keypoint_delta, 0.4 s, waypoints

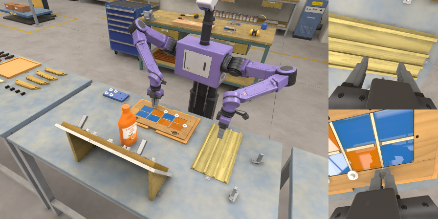R -28 813 1104, 0 100 0, -89 0 46, 11. L 340 757 802, 0 100 0, 46 0 89, 67. Base. Camera 865, 2 61 79, 100 -4 0

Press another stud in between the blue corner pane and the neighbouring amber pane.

R500509500490500505509500495 L500500500 B500500500
